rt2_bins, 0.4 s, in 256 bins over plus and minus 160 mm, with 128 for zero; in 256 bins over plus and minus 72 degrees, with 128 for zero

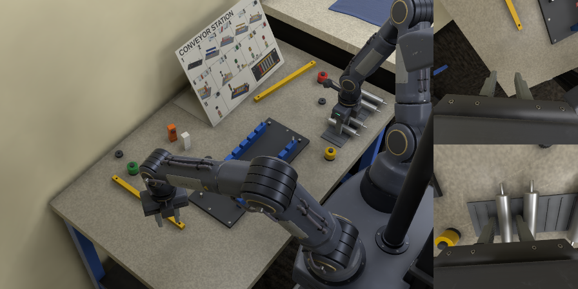R 327 -341 23, 0 0 -100, 1 -100 0, 38. L 434 375 216, 0 0 -100, -56 -83 0, 34. Base. Camera -188 850 1447, 43 -47 -77, -76 -65 -3

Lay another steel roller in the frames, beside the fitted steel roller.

0 128 128 128 128 128 128 255 128 128 128 128 128 128 177 128 128 128
